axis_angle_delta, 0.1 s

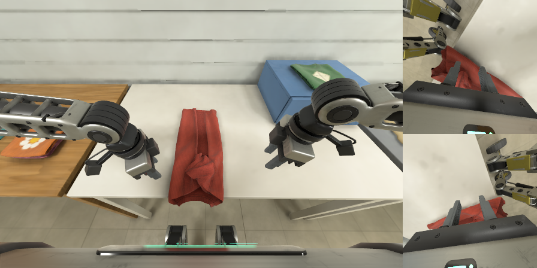R 306 -200 924, 4 13 -99, -97 25 -1, 42. L 287 141 892, 3 -13 -99, 92 40 -2, 43. Base. Head 0 52. Camera 115 0 1274, 62 0 -78, 0 -100 0

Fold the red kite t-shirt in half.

right position: -0.3 3.6 -2.4; rotation: -0.55 0.14 0.82 3.6
left position: -0.4 -1.1 -1.3; rotation: 0.26 -0.09 -0.96 5.7
base: 0.0 0.0 0.0
